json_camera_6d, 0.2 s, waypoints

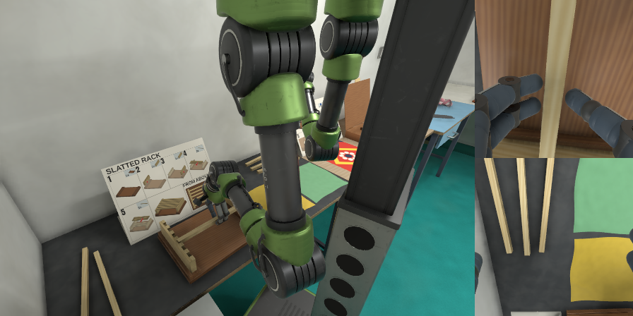R 238 -183 1210, 2 86 51, 68 36 -64, 126, tips 0 -75 146, 12 74 147, -12 74 147. L -75 218 890, 5 88 47, -65 -33 69, 20, tips 0 19 146, 12 -18 147, -12 -19 146. Base. Camera 734, -2 -86 -51
{"right": {"position": [0.238, -0.183, 1.210], "rotation": [0.737, -0.354, 0.576, 0.676, 0.365, -0.641], "gripper": 0.126, "thumb": [0.000, -0.075, 0.146], "index": [0.012, 0.074, 0.147], "middle": [-0.012, 0.074, 0.147]}, "left": {"position": [-0.075, 0.218, 0.890], "rotation": [-0.761, 0.338, -0.554, -0.646, -0.326, 0.690], "gripper": 0.020, "thumb": [0.000, 0.019, 0.146], "index": [0.012, -0.018, 0.147], "middle": [-0.012, -0.019, 0.146]}, "base": [0.000, 0.000, 0.000]}

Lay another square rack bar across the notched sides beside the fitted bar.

{"right": {"position": [0.238, -0.183, 1.210], "rotation": [0.737, -0.354, 0.576, 0.676, 0.365, -0.641], "gripper": 0.126, "thumb": [0.000, -0.075, 0.146], "index": [0.012, 0.074, 0.147], "middle": [-0.012, 0.074, 0.147]}, "left": {"position": [-0.075, 0.207, 0.883], "rotation": [-0.761, 0.328, -0.559, -0.647, -0.326, 0.689], "gripper": 0.021, "thumb": [0.000, 0.019, 0.146], "index": [0.012, -0.018, 0.147], "middle": [-0.012, -0.018, 0.146]}, "base": [0.000, -0.001, 0.000]}
